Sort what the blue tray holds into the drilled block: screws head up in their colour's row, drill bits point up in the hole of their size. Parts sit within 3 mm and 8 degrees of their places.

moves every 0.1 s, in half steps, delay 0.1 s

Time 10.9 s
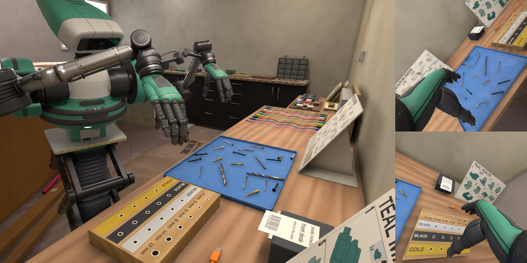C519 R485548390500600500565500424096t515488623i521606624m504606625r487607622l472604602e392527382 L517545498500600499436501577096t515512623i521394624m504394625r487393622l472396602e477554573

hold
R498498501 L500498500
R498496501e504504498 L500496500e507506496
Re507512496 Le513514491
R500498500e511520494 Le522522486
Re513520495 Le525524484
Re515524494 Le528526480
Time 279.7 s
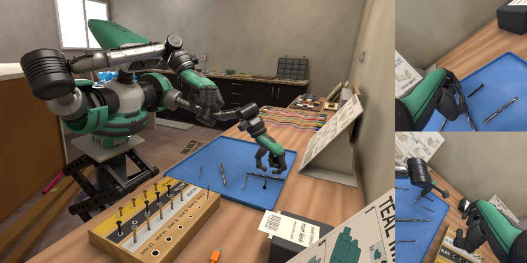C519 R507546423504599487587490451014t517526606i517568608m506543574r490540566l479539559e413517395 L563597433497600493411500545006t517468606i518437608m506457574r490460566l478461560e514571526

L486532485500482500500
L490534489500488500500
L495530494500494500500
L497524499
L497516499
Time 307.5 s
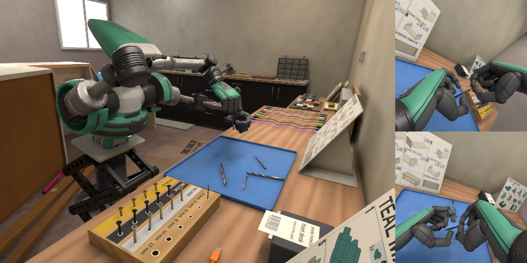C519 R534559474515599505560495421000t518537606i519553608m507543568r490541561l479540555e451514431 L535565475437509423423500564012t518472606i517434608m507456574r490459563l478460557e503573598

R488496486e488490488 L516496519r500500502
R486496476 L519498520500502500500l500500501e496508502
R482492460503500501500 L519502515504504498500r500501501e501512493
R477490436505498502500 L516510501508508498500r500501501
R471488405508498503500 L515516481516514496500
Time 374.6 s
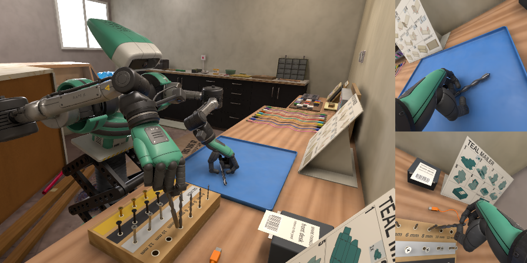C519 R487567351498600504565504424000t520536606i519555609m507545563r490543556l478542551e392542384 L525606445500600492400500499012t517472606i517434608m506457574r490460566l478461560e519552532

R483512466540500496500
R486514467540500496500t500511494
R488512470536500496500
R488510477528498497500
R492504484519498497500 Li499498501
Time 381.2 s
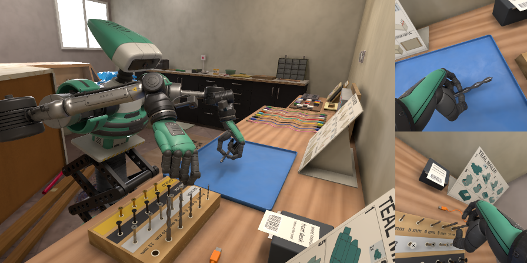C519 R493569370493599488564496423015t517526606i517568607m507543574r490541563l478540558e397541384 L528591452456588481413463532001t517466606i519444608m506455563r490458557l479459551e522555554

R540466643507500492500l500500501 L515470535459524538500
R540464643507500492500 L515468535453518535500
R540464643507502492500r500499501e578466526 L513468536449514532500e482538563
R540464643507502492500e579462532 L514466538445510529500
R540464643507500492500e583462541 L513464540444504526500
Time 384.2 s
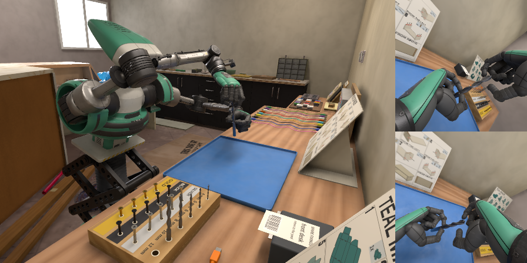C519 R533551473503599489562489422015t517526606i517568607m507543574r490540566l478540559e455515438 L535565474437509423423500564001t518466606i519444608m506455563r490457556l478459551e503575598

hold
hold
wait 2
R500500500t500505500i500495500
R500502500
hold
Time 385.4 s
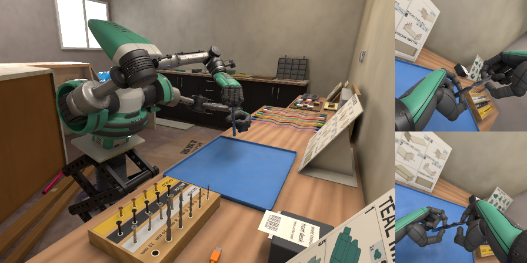C519 R533551473503599489562489422004t517532607i518559608m507543574r490540566l478540559e455515438 L535565474437509423423500564001t518466606i519444608m506455563r490457556l478459551e503575598

Rt500503500i500495500
Rt500499500i500499500
Rt501502498i501497498m500500499r500500499l501500499
Rt501506496i501494496m500500497r500500497l501500497
Rt501510495i502492495
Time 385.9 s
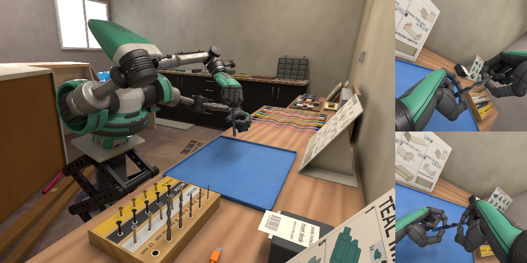C519 R533551473503599489562489422001t518534606i519556608m507543573r490540566l479540559e455515438 L535565474437509423423500564001t518466606i519444608m506455563r490457556l478459551e503575598

Rm500500497r500500497
Rt501510496i502490495m500500497r500500497l500500498
Rt500505498i500495498m500500499r500500499l500500499
Rt500500499i499500500m500500502r500500501l500500501
Rt500499499i499501499m500500502
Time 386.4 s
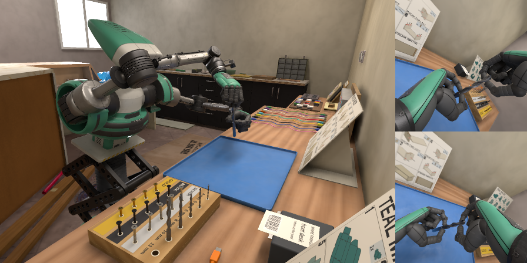C519 R533551473503599489562489422000t518535606i519555608m507543570r491540562l479540556e455515438 L535565474437509423423500564001t518466606i519444608m506455563r490457556l478459551e503575598

Rt500498500i500502499
Rt500497501i500502500
Rt500496501i500503500
Rt500495500i499507500m500500501r500500501l500500501
Rt500498500m500500502r500500502
Rl500500502
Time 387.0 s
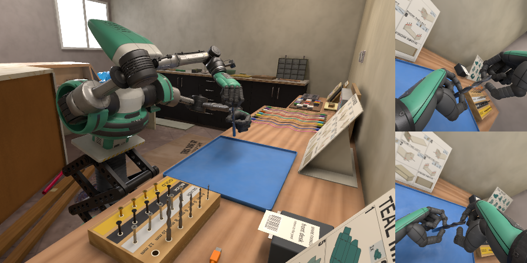C519 R533551473503599489562489422007t518530607i519560607m507543571r491540563l479540557e455515438 L535565474437509423423500564001t518466606i519444608m506455563r490457556l478459551e503575598

Rm500500502
Rr499500501
hold
Rl500499501
hold
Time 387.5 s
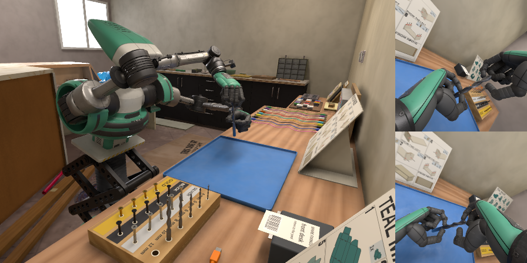C519 R533551473503599489562489422010t518529607i518564607m507543574r490540566l478539560e455515438 L535565474437509423423500564001t518466606i519444608m506455563r490457556l478459551e503575598

hold
R501500502r500501500
hold
R504500503
hold
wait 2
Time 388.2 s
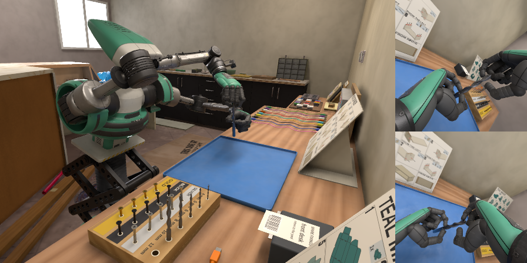C519 R534551474503599489562489422010t518529607i518564607m507543574r490540566l478539560e456516438 L535565474437509423423500564001t518466606i519444608m506455563r490457556l478459551e503575598

Rt500503500i500498500
R498498501t500505500i500495501
hold
Rt500503500i501495500
Ri501494500
Rt500501500i501494500
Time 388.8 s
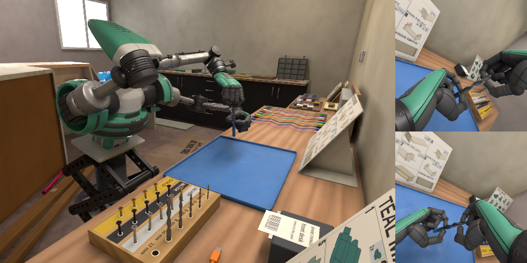C519 R533551474503599489562489422002t518534607i518559608m507543574r490540566l478539560e456516438 L535565474437509423423500564001t518466606i519444608m506455563r490457556l478459551e503575598

Rt500498499i500499499
Rt500502498i500498498m500500499r500500499l501500499
Rt501506496i501495496m500500497r500500497l501500497
Rt501509495i502492495
Rt501508496m500500497r500500497l501500497
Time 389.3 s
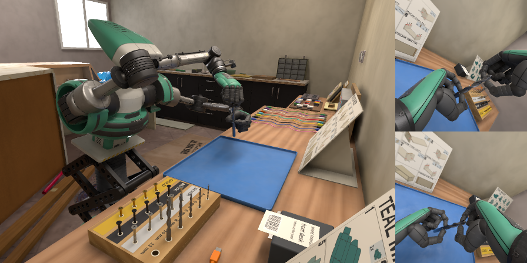C519 R533551474503599489562489422000t518534605i519556607m507543572r490540564l479539558e456516438 L535565474437509423423500564001t518466606i519444608m506455563r490457556l478459551e503575598

Rt501510496i502491495m500500497r500500497l501501497
Rm500500497
Ri501490495m500500497r500500497l500500498
Rt501510495m500500497r500501497l500500498
Ri499489494m500500497l500500498
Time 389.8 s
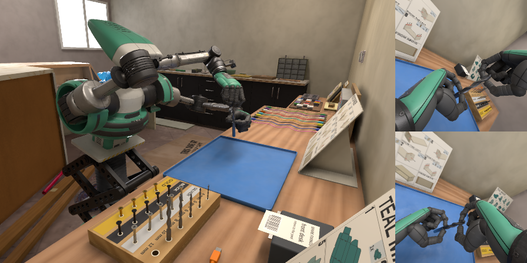C519 R533551474503599489562489422000t518535606i522556608m507543568r490540560l479539554e456516438 L535565474437509423423500564001t518466606i519444607m506455563r490457556l478459551e503575598

Rt501511494m500500497r500501498l500501498
Rr500501498l500501498
Rm500501498
hold
Rt501505497i501495497
Rt500499500i500499500m500499501r500500501l500500501
Ri500501500
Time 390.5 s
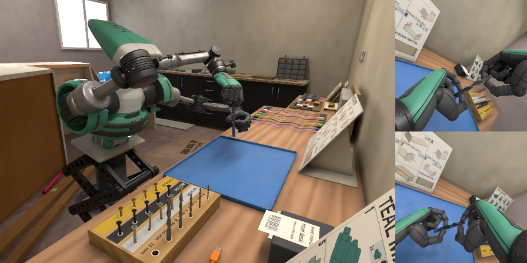C519 R533551474503599489562489422000t518535606i519555608m507544563r490542557l478541552e456516438 L535565474437509423423500564001t518466606i519444608m506455563r490457556l478459551e503575598

Rt500498500i500502500
Rt500498500i500502500
Rt500497501i500503500
Rt500492501i499509500m500500504r500500502l501499502
Rt500495500m500500506l501499504
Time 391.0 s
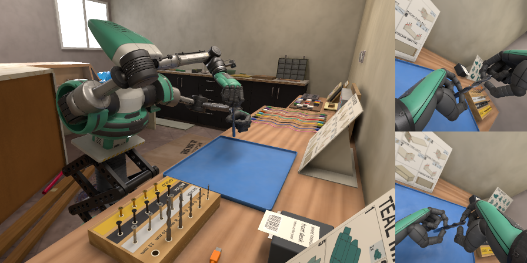C519 R533551474503599489562489422004t518532606i519558608m507543564r490542558l478541552e456516438 L535565474437509423423500564001t518466606i519444608m506455563r490457556l478459551e503575598

Rm500500506r500499506l500499503
Rm499501506
Rr500499505l500500502
Rr500500502
R500498500m500500501r500500502
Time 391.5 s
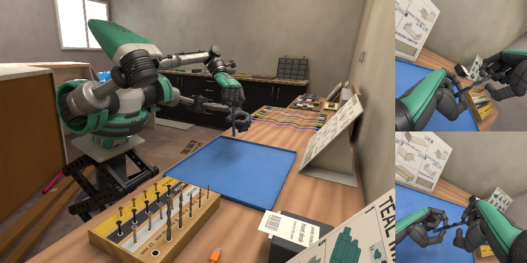C519 R533551474503599489562489422013t518527606i518566608m506543573r490540564l478539556e456516438 L535565474437509423423500564001t518466606i519444608m506455563r490457556l478459551e503575598

R501496502l500500502e497494504
R502496504e499494507
R504494503e499494507
R504496503l501500501
R504494503
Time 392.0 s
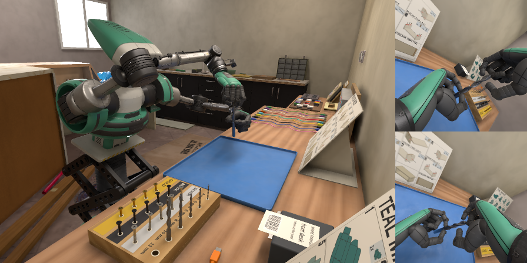C519 R534550474503599489562489422013t518527606i518566608m506543574r490540566l478539559e455515439 L535565474437509423423500564001t518466606i519444608m506455563r490457556l478459551e502575598

hold
hold
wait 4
Rt500505500i501495500
R500498500
Ri500495500
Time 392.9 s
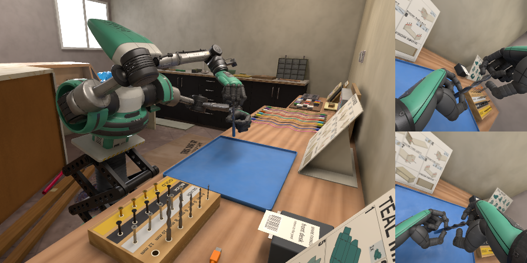C519 R534550475503599489562489422012t518528606i518566608m506543574r490540566l479539559e456514440 L535565474437509423423500564001t518466606i519444608m506455563r490457556l478459551e502575598

Rt500502500i500494500
Rt500502500i500495500
Rt500502500i501494500
Rt500503500i501494500
Rt500499500i500499499
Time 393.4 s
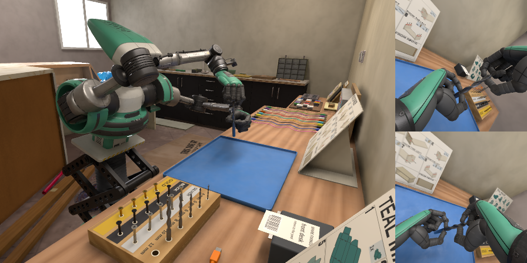C519 R535550475503599489562489422003t518533607i518557609m506543574r490540566l479539559e456514440 L535565474437509423423500564001t518466606i519444608m506455563r490457556l478459551e502575598

Rt500503498i500497497m500500499r500500499l500500499
Rt501507496i501494495m500500497r500500497l500500497
Rt501510495i502491495
Rm500500497r500500497
Rt500506497i501493497m500500497r500500497l501501498
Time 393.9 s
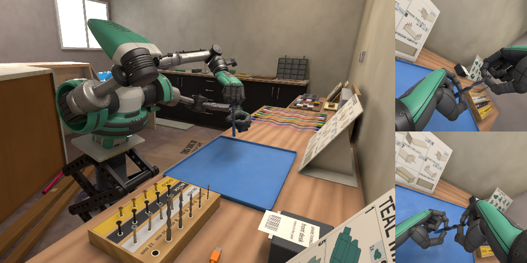C519 R535550475503599489562489422001t518534606i519556608m506544571r490540564l479539557e456514440 L535565474437509423423500564001t518466606i519444608m506455563r490457556l478459551e502575598

Rt500505498i500494498m500500497l501501498
Rm500500497r500500497l501501498
Rm500500497r500500497l500500498
Rm500500497l500500498
Rm500500497r499501497l500500498
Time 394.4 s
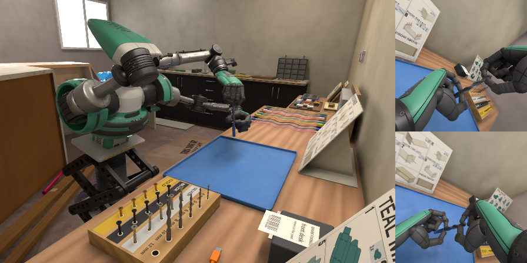C519 R535550475503599489562489422001t517534607i518556609m506544567r491540560l479540554e456514440 L535565474437509423423500564001t518466606i519444608m506455563r490457556l478459551e502575598

hold
Rt501505497m500501498l500501498
hold
hold
Rm500501499r500502499l500501499 Lt501497499i500503498
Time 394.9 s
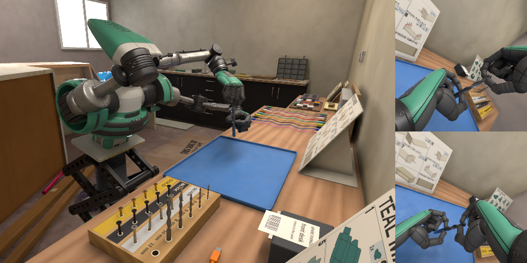C519 R535550475503599489562489422001t518534607i518556609m506545563r490541557l479541551e456514440 L535565474437509423423500564001t518466606i519444608m506455563r490457556l478459551e502575598

Lt500501500i500501500
Li500499500
Lt500502500i500498500
Lt500502500i500497500
Lt500503500i500497500
Lt500506500i499492500m500501504r500502503l500500502
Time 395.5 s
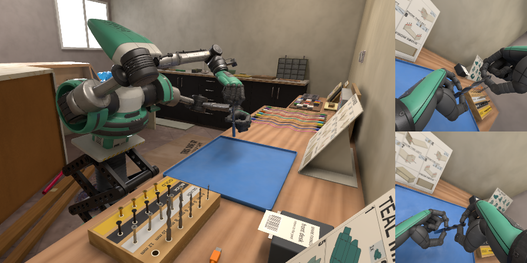C519 R535550475503599489562489422002t518534607i518556609m506545562r490543556l478542550e456515440 L535565474437509423423500564005t518468606i519441608m506455563r490457556l478459551e502575598

Lt500504500m500500506r500503504l500501503
Lm500500506r500502506l501502506
Li499498500m500500506l500501504
R496498497 L502500504m500501505r500500503
R495498494 L506498508m500500504r500500502l500500502
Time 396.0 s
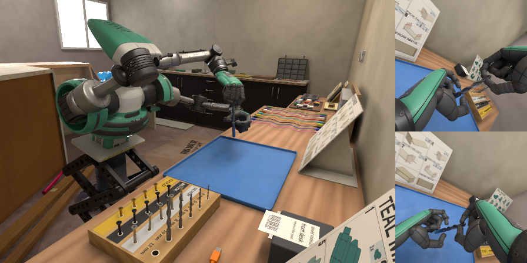C519 R535550475503599489562489422002t518534607i518556609m506545562r490543556l478542550e456515440 L535565474437509423423500564013t518473606i517433608m506456571r490460562l478460556e502575598

R493496490 L512498514r500500502
R489494487 L514496520m500500501r500500502
R485488478502500499500 L518496522m500500501r500500502l500500502
R481476467 L519494524
R475460445504500500500 L517494521
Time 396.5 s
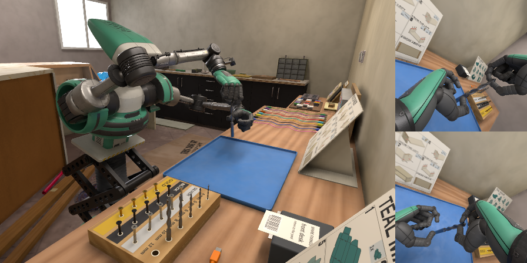C519 R532549471504599489562489422002t518534607i518556609m506545562r490543556l478542550e454514437 L539564478437509423423500564013t518473606i517433608m506456574r490460565l478461559e502574599

R468442422507498501500t500506497i501493496 L512492516l501500501
R459428400511498499500t501507496i502492495e441480422 L508492512
R454418385512500501500t501508495e431482420 L506490508
R448418374512500501500t501509495i502490494e429488424 L506490508
R448420369513500500500t501510494i502489493e428496426 L506490508
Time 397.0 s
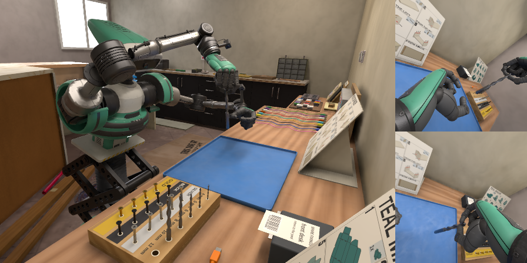C519 R523533449504600497562495422002t518534607i519556609m506545562r490543556l478542550e443510420 L542562482437509423423500564013t518473607i517433608m506456574r490460566l479461560e501574600

R446432364513498500500t501511494e427508429 L504494509
R444440360513498500500e429510437 L505490506
R442456357513500500500e431518443 L505492506
R443470354513500500500e433522446 L506492508e499506498
R443490354513498500500e435530450 L506494508e497508499
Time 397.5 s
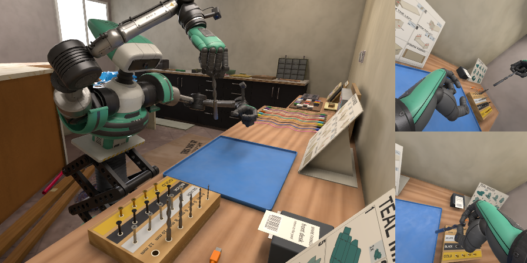C519 R510518415504599509563504423002t518534607i519556609m506545562r490543556l478542550e425512403 L543560484437509423423500564013t518473607i517433608m506456574r490460566l479461560e501573600

R442508352513498500500e437536453 L506492508e497504499
R443528354513500500500e440544456 L506492508e501500502
R443542359513500500500e443546461 L506490508e499498503
R446558364512500501500e450550467 L506492508
R448568367511498499500e450548471 L506490508
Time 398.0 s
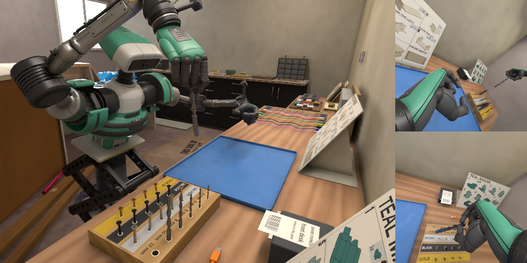C519 R496523379504598521564514424002t518534607i519556609m506545562r490543556l478542550e409521392 L545559486437509423423500564013t518473607i517433608m506456574r490460566l479461560e501574600

R449582371511498499500 L504494509
R449588376511500499500 L506490508
R451592379511500499500 L506492508
R454594385511500499500 L507492510
R459588395509500500500 L507492510
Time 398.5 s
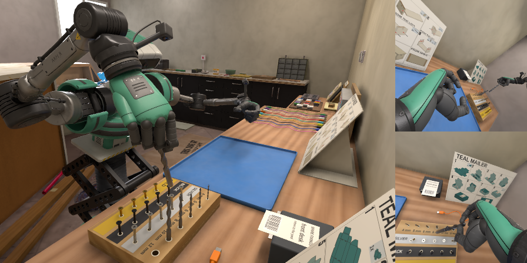C519 R484544348504595531565521427002t518534607i519556609m506545562r490543556l478542550e400533386 L546557488437509423423500564013t518473607i517433608m506456574r490460566l479461560e501573600

R465576412507500501500 L506492508
R475560436504500500500 L506490508
R486544462 L504490509
R491532482502500499500e495504498 L505492511
R496522493 L507492510
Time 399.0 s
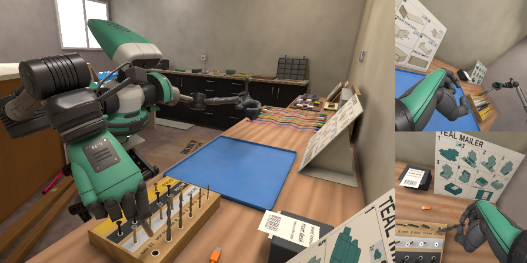C519 R477561331504593536565525428002t518534607i519556609m506545562r490543556l478542550e401539385 L548555490437509423423500564013t518473607i517433608m506456574r490460566l479461560e501572600

R497516499 L507492510
R501512502 L506490508
R500508500 L504494507
L504492507
L505494506
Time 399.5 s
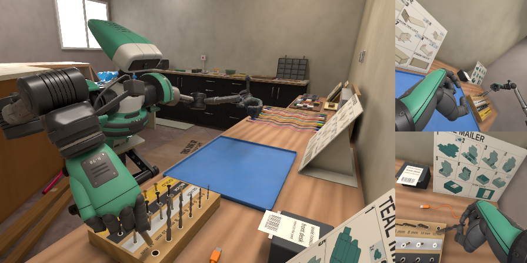C519 R477565330505593537565525428002t518534607i519556609m506545562r490543556l478542550e400540385 L550553492436509423423500564013t518473607i517433608m506456574r490460566l479461560e502572600

R499498503
L501498502
hold
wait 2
R504500498
R506504495
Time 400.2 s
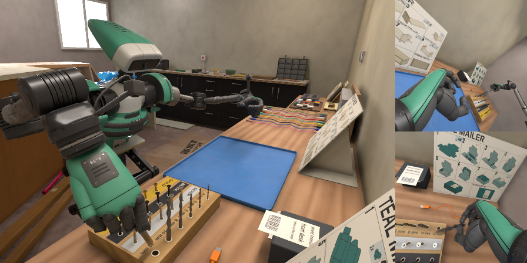C519 R477565330505593537565525428002t518534607i519556609m506545562r490543556l478542550e400540385 L550552492437509423423500564013t518473607i517433608m506456574r490460566l479461560e502571600

R510508493
R509510491
R508510494
R506510495
hold
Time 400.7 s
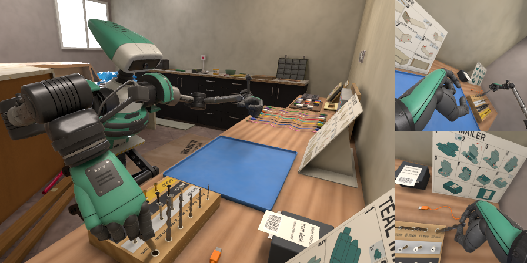C519 R479567328504593537565525429002t518534607i519556609m506545562r490543556l478542550e403540385 L550552492437509423423500564013t518473607i517433608m506456574r490460566l479461560e502571600

R501504497
hold
hold
hold
hold
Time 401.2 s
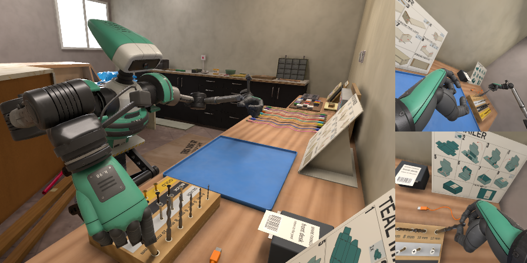C519 R479569328505593537565525429002t518534607i519556609m506545562r490543556l478542550e404541385 L550552492437509423423500564013t518473607i517433608m506456574r490460566l479461560e502571600

R500502500
R500504500
R498506501
R498506501
R498506501
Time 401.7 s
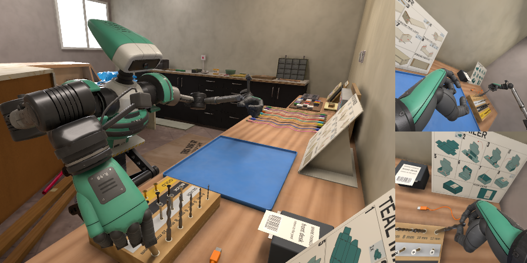C519 R479569328504593537565525429002t518534607i519556609m506545562r490543556l478542550e403541385 L550552492437509423423500564013t518473607i517433608m506456574r490460566l479461560e502571600

R501504502
R501504502
R501502502498500501500
hold
R501502502498500501500
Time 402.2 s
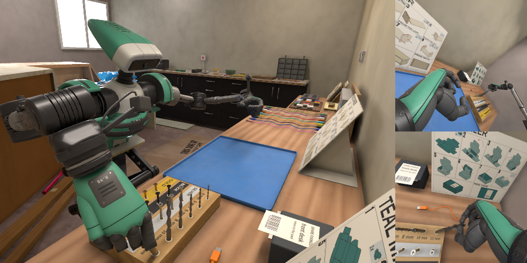C519 R479571328505593536565525428002t518534607i519556609m506545562r490543556l478542550e403542385 L550552492437509423423500564013t518473607i517433608m506456574r490460566l479461560e502571600

hold
hold
R501496506494500501500
R503488514486500503500
R505484529476500505500
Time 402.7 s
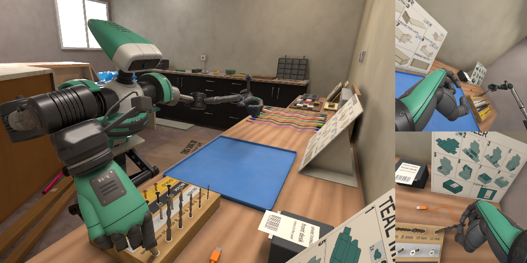C519 R479570328504594534565524428002t518534607i519556609m506545562r490543556l478542550e402542385 L550552492437509423423500564013t518473607i517433608m506456574r490460566l479461560e502571600

R507482537468500507500
R510482547462500508500
R510486551459500507500
R511490550461498506500
R509496545466498508500
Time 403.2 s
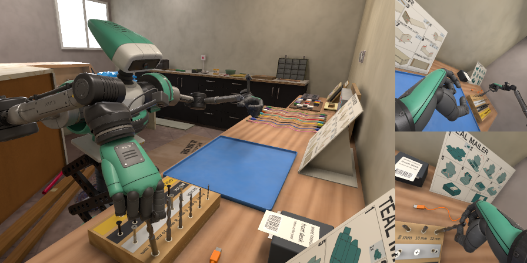C519 R481567336499600507564506423002t518534607i519556609m506545562r490543556l478542550e391542384 L550552493436509423423500564013t518473607i517433608m506456574r490460566l479461560e502571600

R507498532476500505500
R504500522486500503500
hold
hold
hold
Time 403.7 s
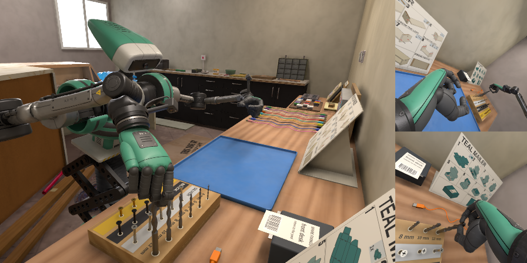C519 R483567343495599487564493424002t518534607i519556609m506545562r490543556l478542550e388543384 L550552492436509423423500564013t518473607i517433608m506456574r490460566l479461560e502571600

R500506500
R500512500
R498518501
R498520501
R501520502
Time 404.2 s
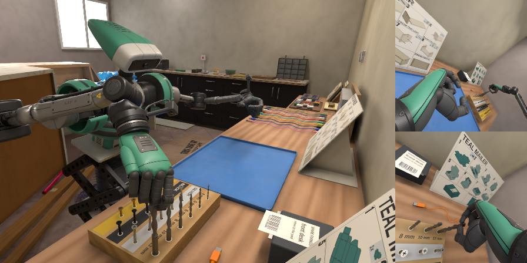C519 R482569343495599488564494424002t518534607i519556609m506545562r490543556l478542550e388544384 L550552492437509423423500564013t518473607i517433608m506456574r490460566l479461560e502571600

R501516502
hold
hold
hold
hold
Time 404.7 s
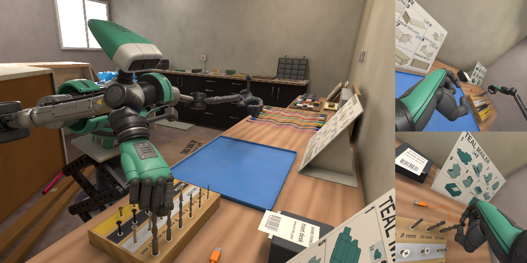C519 R483572343495599488564494424002t518534607i519556609m506545562r490543556l478542550e387545384 L550552493437509423423500564013t518473607i517433608m506456574r490460566l479461560e502571600

R499504498t500506497i501494497
Rt500500501i500499500
Rt500499500i500501500
Rt500498500i500502500
Rt500497500i500503500
Rt500496500i499503500
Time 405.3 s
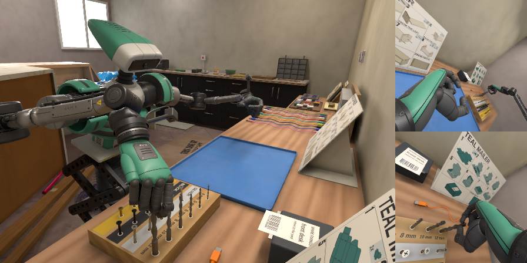C519 R482572343495599488564494424004t518532607i518557609m506545562r490543556l478542550e387545384 L550552493437509423423500564013t518473607i517433608m506456574r490460566l479461560e502571600

R500498500498500501500t500493500i499509499m500499504r500500503l500498503
Rt500496500m500498507r500499504l500499503
Rm500499508r500497505l501498506
Rt500501500m500499507r500498505l500499503
Rm500500505r500500504l501498503
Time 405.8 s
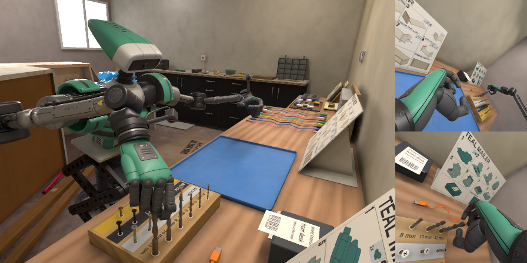C519 R482572343495599487564494424014t518526607i517567608m506544570r490541561l478540555e387545384 L550552493437509423423500564013t518473607i517433608m506456574r490460566l479461560e502571600

R500498500r500501503l501499503
R500494500r500500502
R500486500m500500501r500500502
R498480501l500500501e498488501
R496474502r500499501l500500501
